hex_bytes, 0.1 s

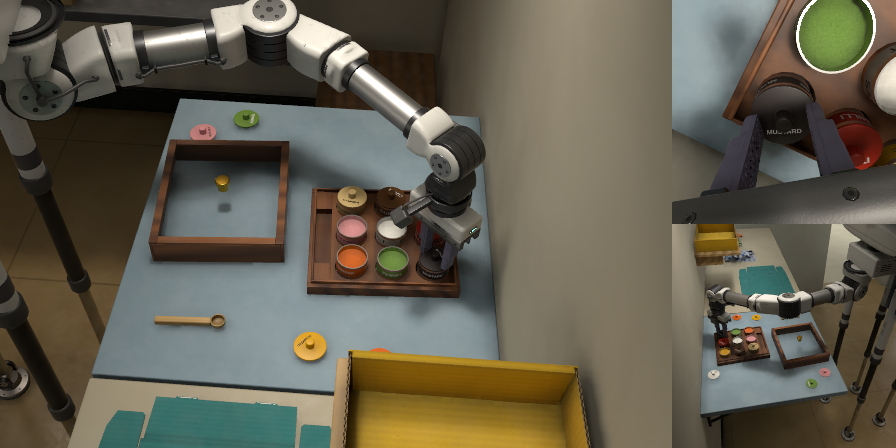R 187 963 782, 0 100 0, -67 0 74, 36. Base. Camera 1026, 2 75 66, 100 -2 0

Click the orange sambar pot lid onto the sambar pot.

80B7FA7BF800800800AB3800800800
